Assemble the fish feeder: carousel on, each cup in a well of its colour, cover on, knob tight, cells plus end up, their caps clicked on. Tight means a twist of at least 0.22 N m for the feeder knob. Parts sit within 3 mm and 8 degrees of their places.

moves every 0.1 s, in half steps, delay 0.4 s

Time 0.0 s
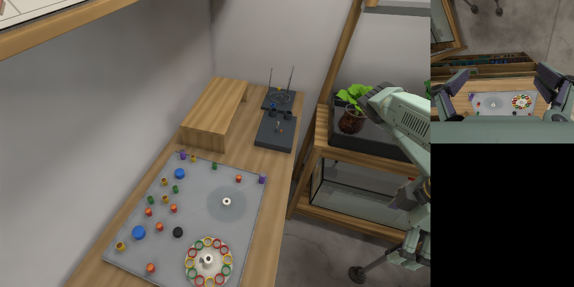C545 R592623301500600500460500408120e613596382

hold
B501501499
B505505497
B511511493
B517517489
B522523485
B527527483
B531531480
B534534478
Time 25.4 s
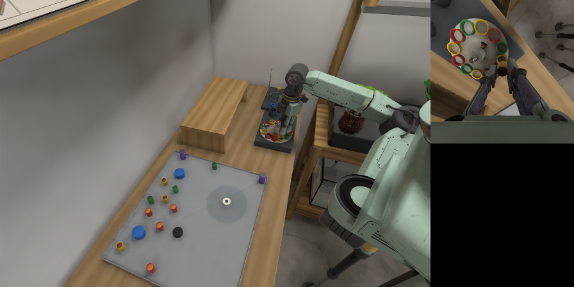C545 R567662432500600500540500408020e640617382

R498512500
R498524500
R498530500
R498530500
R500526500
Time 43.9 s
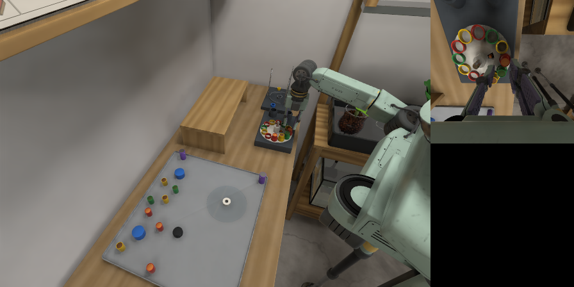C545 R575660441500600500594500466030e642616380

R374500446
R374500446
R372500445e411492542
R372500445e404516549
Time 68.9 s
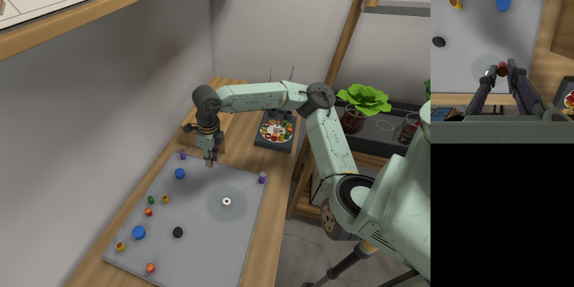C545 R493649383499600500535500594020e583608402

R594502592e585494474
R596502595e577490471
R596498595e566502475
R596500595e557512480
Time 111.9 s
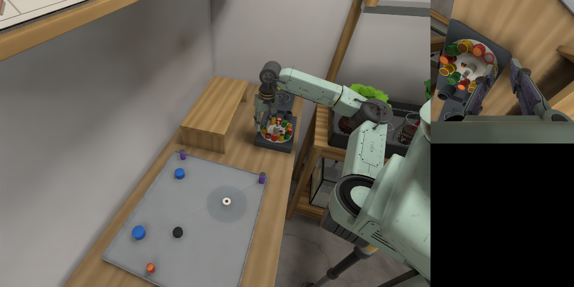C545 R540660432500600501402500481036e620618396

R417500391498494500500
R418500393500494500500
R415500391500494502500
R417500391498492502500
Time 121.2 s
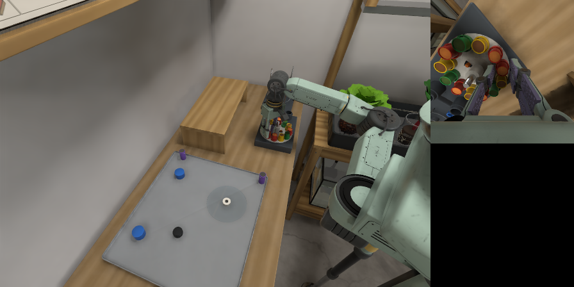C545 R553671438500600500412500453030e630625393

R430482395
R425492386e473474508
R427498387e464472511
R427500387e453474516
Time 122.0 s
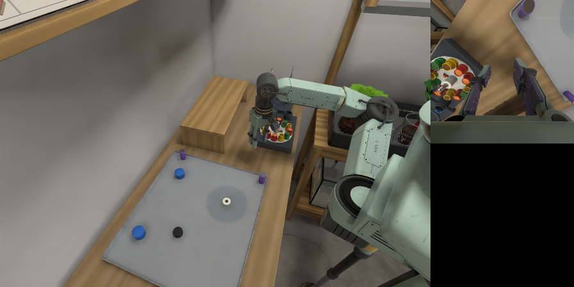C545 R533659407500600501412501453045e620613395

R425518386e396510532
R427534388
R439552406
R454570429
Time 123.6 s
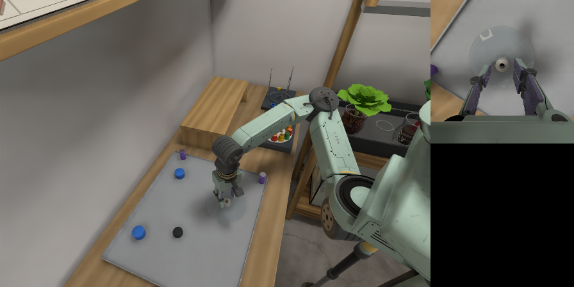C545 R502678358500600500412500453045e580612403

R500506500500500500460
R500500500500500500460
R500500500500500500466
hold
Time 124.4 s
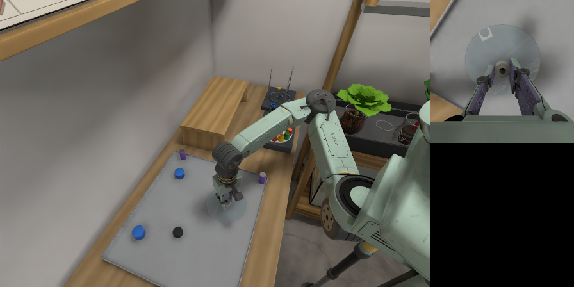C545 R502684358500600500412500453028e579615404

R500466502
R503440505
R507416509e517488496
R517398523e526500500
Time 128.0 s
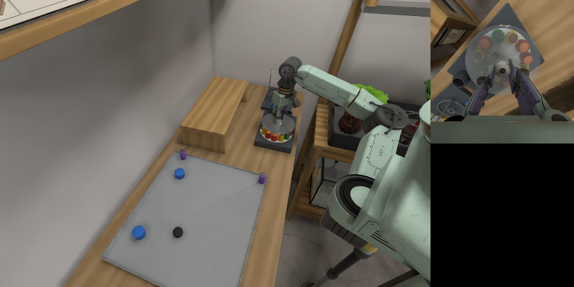C545 R565663447500600500412500452027e632622390

hold
R500500500500500500513
hold
hold
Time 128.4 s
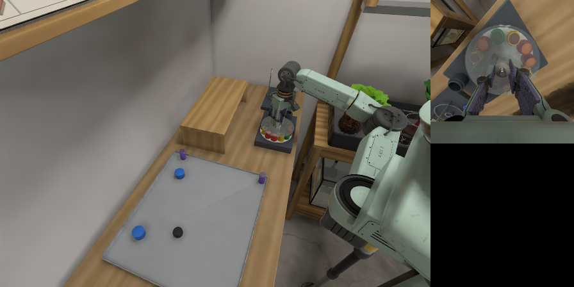C545 R565666447500600500412500452027e632623390

hold
R502498500
R502486500
R498470498
R484454484
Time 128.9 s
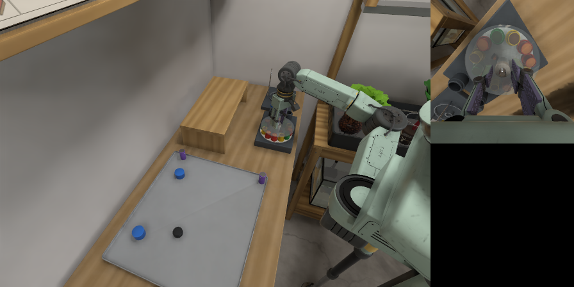C545 R565666447500600500412500452040e632623390

R467450465500500500508
R444458439500498500500
R425474418
R412486407500496500500
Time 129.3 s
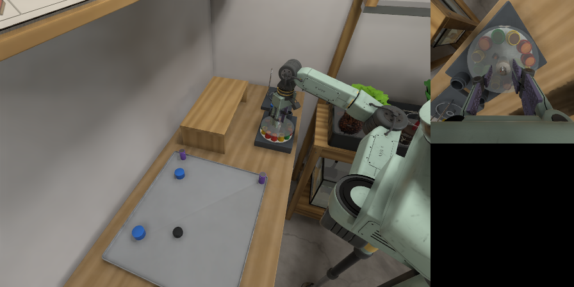C545 R565663447500600500412500452040e632622390

R409494402
R411498402e463478515
R411500402498498502500e453476517
R407500402498496502500e445476520
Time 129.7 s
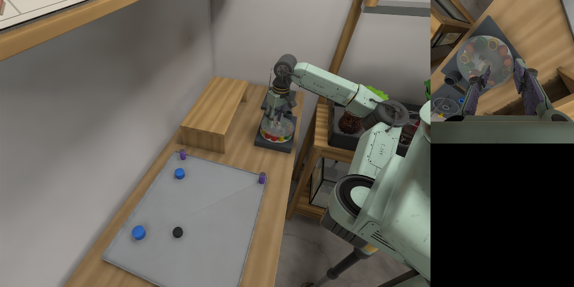C545 R555655436500600500413500451048e629617391

R409500404e436478521
R409500402498496502500e428478522
R411500402e422474519
R409500402500496502500e413474518
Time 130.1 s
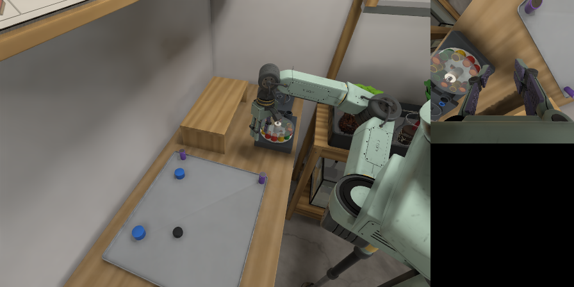C545 R534654413500600501414501449048e619611394

R409500402500496500500e399500526
R411500404498496500500e392508523
R407500402498496502500
R409500402e382504507
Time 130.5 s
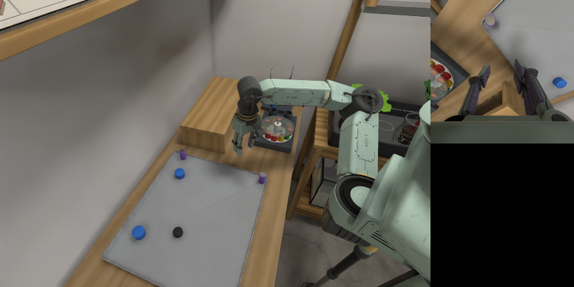C545 R516654392500600500415500447048e602605398

R411500402500496502500e377512500
R411504404
R411506404500496500500
R409510402e375514472
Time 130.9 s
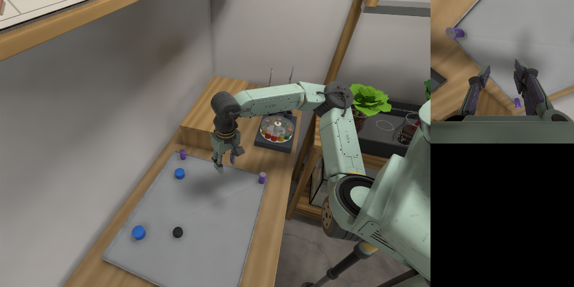C545 R497654372500600500417500445048e579605401

R411522404500498502500e375530468
R418544413500498502500
R423560418500496502500
R442574439
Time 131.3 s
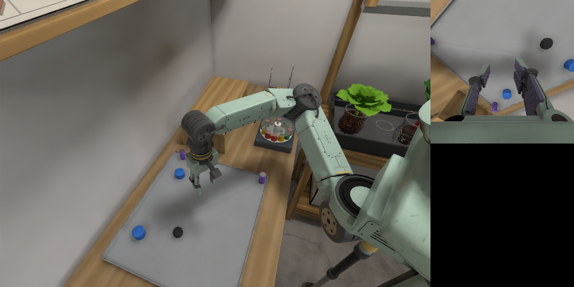C545 R479655352501600501418501443048e552606396

R463580462
R482568483
R493546495500498502500
R498522502
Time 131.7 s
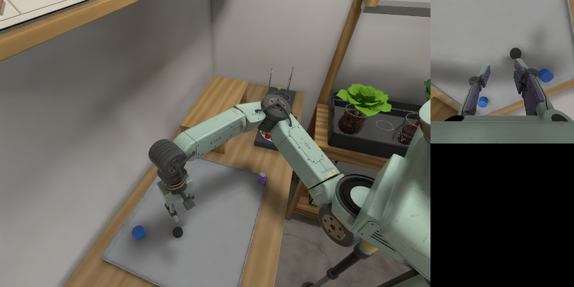C545 R463664333501600500419501441048e532612388

R500508502
hold
hold
R502510500
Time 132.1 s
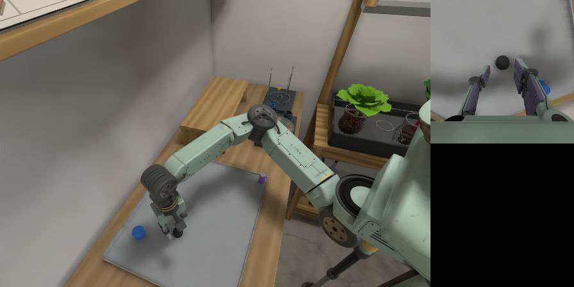C545 R459676330501600501420501441048e529617387

R502520500
R500530500
R498532500
R500526498
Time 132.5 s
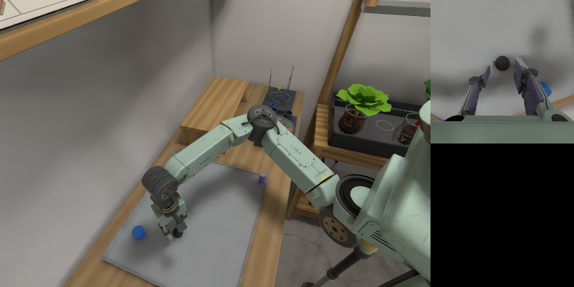C545 R459677330500600500420500441048e529618387

R502518500500500500460
R500506500500500502460
R500502500500500502460
R500500500500500500460
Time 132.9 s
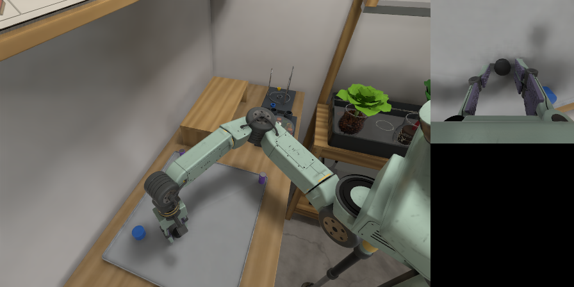C545 R459683330500600500420500441048e528620388

R500500500500500500463
hold
hold
hold
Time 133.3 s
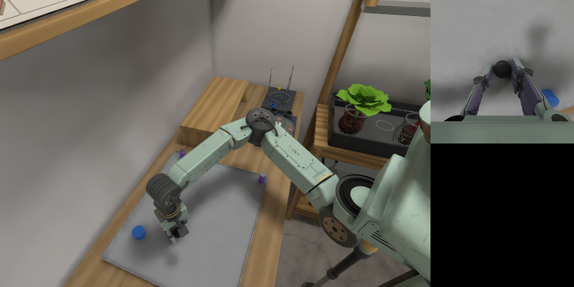C545 R460684330500600500420500441033e529621388

R500498500
R500484500
R500466502
R503436505
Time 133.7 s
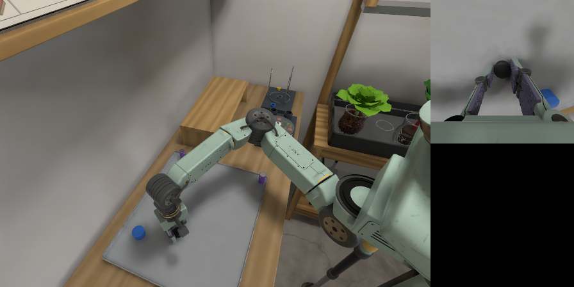C545 R460684330500600500420500441032e529621388

R510414512
R526398528
R544400547
R565420570
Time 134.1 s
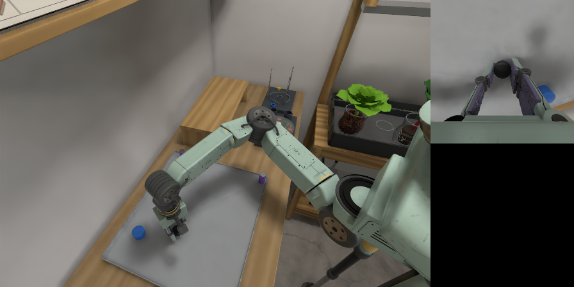C545 R460678330499600500420500441032e530618388

R579448586
R587478595
R591494600499498496500
R593502600
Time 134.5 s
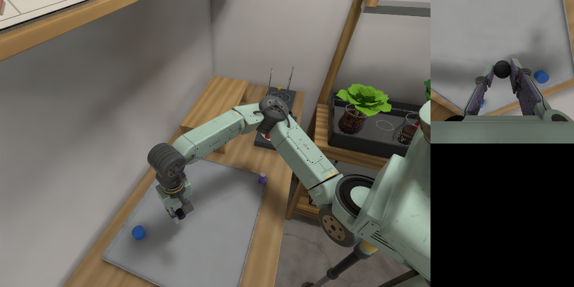C545 R468658339499600500420499441032e541609392

R593502600500498498500
R591502600
R594502602e627504504
R593502600e627490490
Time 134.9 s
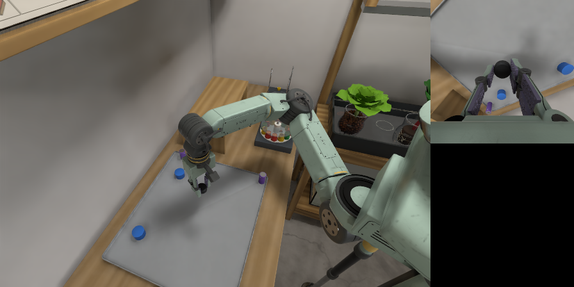C545 R486655360499600500420499440032e565612402

R593500598e617502487
R591500598e608498477
R590502602e603494470
R591500600e589504472
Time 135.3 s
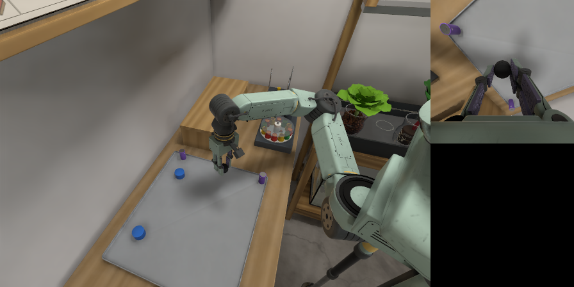C545 R503655378499600500420499439032e584615404

R593500600500498498500e585502468
R593502600e574492464
R592500602e563498467
R589500598502500500500e550514477
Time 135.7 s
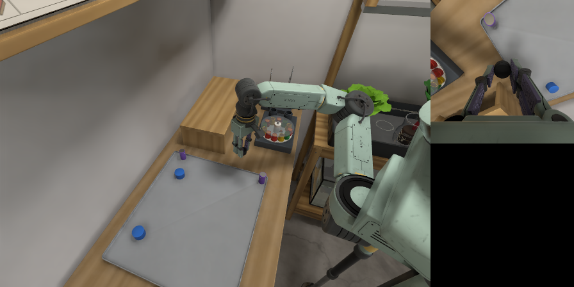C545 R523655401500600500420499439032e611615399

R591502600e541518482
R589502598
R586502593
R571506581502498498500
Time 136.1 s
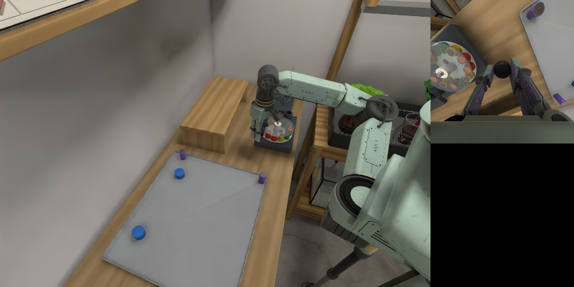C545 R540655419500600499421499439032e622614394

R559510565
R536516542
R519518523
R505512509
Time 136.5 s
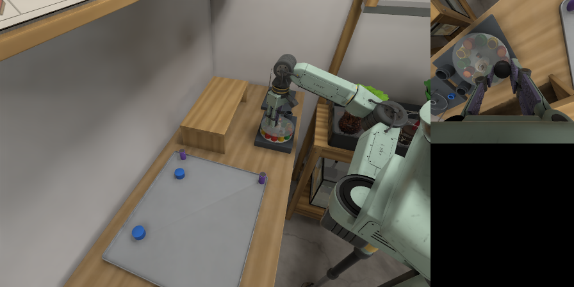C545 R558655439499600499421499439032e630618391

R500504502
hold
hold
R498506500
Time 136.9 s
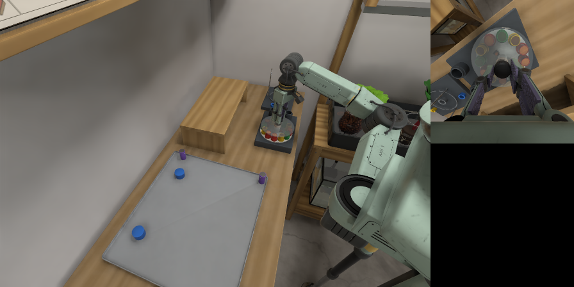C545 R565658447500600500422500438032e631621391

R500512500
R500518500
R500516500500504500500
R500510500500528500500
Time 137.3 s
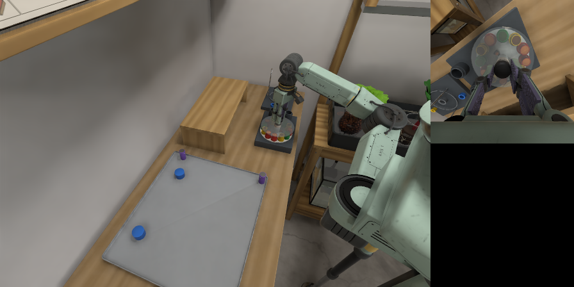C545 R565659447500600500422500438032e631621391

R500504500500556500500
R500502500500584500500
R500502500500604500500
R500502500500614500500
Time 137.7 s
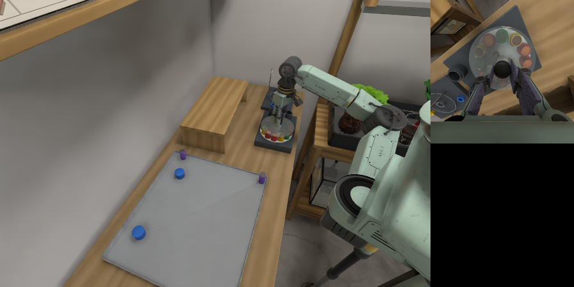C545 R565661447500600500417500444032e632622391

R500502500500612500500
R500502500500614500500
R500502500500616500500e499472490
R500502502500616500500
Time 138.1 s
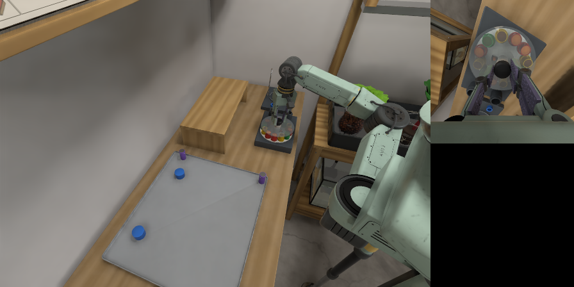C545 R565661447500600500400500508032e632619390

R500502502500614500500
R500502502500612500500
R500502502500614500500
R500502502500614500500e499486494
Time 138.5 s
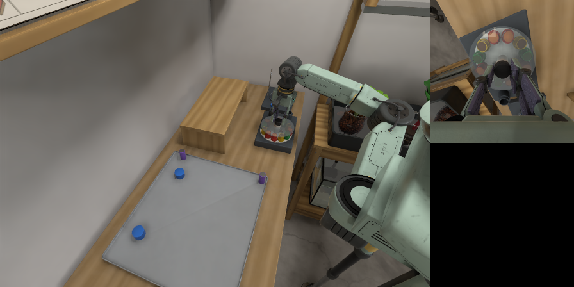C545 R565662447500600500438500578032e632614388

R502502502500616500500e500498498
R502502502500616500500
R502502500500616500500e502504500
R502502500500616500500
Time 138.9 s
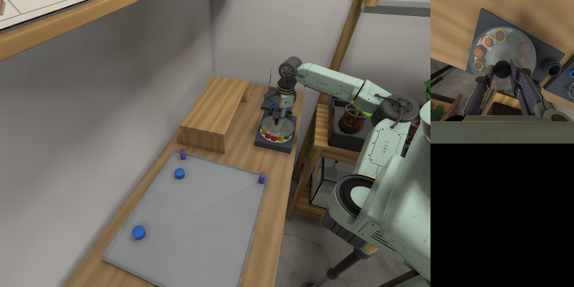C545 R565662447500600500513500599032e631609386

R502502500500612500500e500500500
R502502500500614500500e502506502
R502502500500612500500
R502502500500614500500e502504500
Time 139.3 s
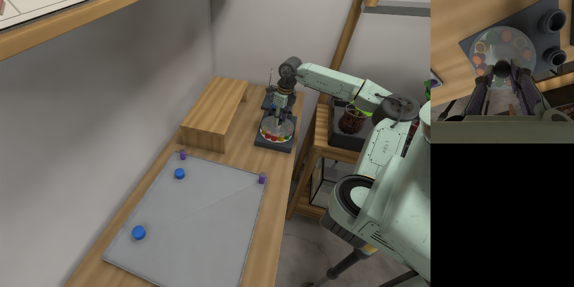C545 R564662447500600500581500558032e631609386

R502502500500616500500e502508502
R502502500500612500500
R502502500500614500500e502504500
R502502500500616500500
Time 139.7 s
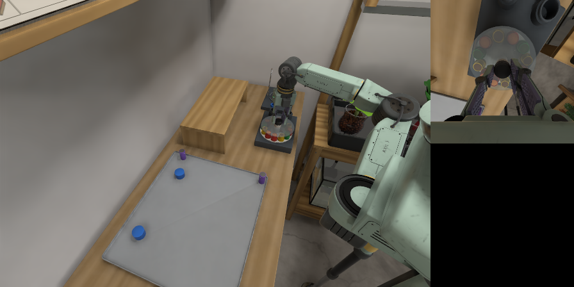C545 R564662447500600500598500481032e631608386

R502502500500616502500e502500498
R502502500500614500500e504506501
R502502500500610500500
R500502500500598500500
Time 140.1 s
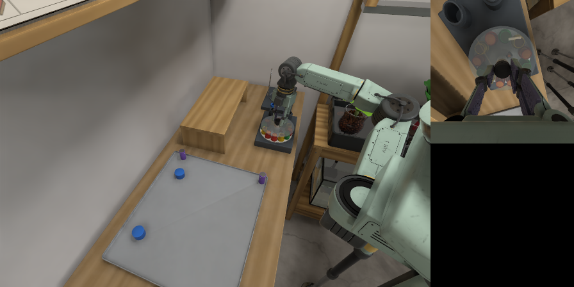C545 R565662447500600500554500416032e631609386

R500502500500574500500
R500502500500542500500
R500502500500516500500
hold
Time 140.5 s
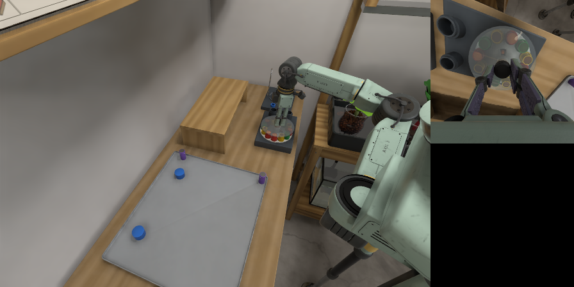C545 R565662447500600500481500402032e631607386

hold
R500502500500498500510
hold
hold
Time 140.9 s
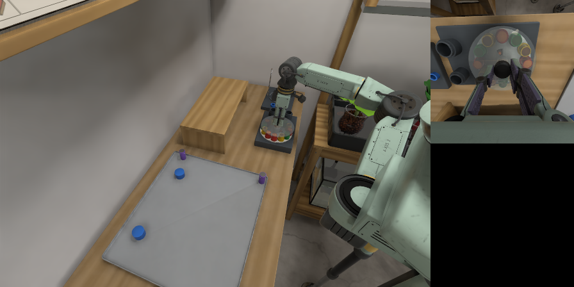C545 R565662447500600500462500407032e630605385

R500500500
R500500500500496500500
R500498500500474500500e503514505
R500496500500444500500
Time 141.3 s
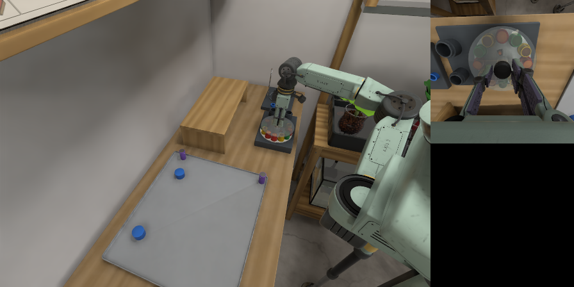C545 R565662447500600500463500407041e630606385

R500498500500416500500
R500500500500398500500
R500500500500390500500
R500500500500386500500
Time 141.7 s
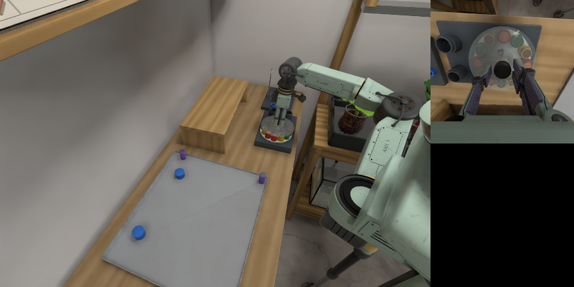C545 R565662447500600500481500402042e631608386

R500500500500386500500
R498500500500388500500
R500500500500386500500
R500502500502384500500
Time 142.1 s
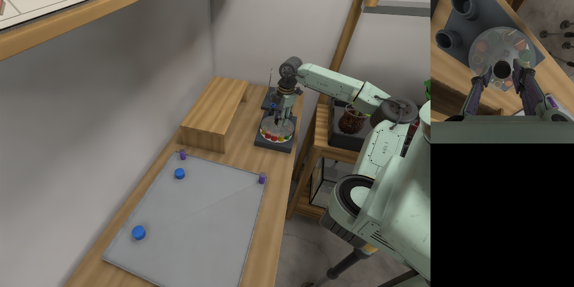C545 R565662447500600500554500416042e632613387

R500502500502386500500
R500500500500386500500e500504502
R500500500500384500500
R500500500500384500500
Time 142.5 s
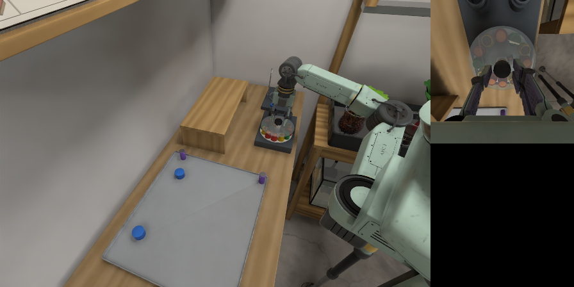C545 R565662447500600500598500481042e632618389

R500500500500386500500e500506502
R500500500500386498500e499484496
R500500500502388500500
R500500500500386500500
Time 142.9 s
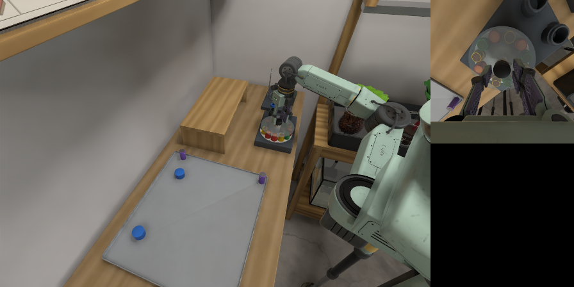C545 R565662447499600500581500558042e632620390

R500500500500386500500e500500500
R500500500500386500500e499486496
R502500500500386500500
R500500500500386500500
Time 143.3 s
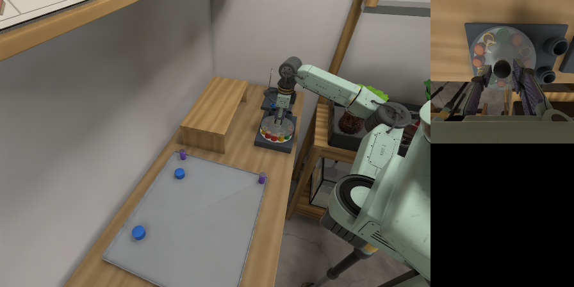C545 R565662447500600500523500597042e632619389

R500500500500386500500e500496500
R500500500500384500500
R500500500500384500500e500500500
R500502500500388500500e500496498
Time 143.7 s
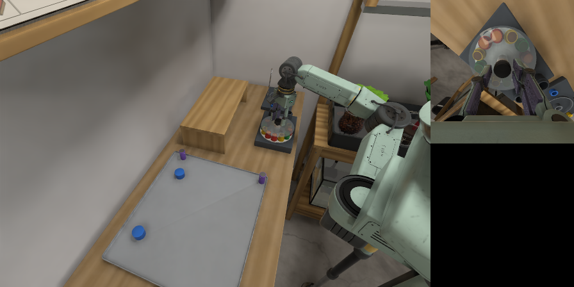C545 R565662447500600500438500578042e632620390

R500500500502386500500e501488496
R500498500502390500500
R500500500500404500500
R500500500500426500500
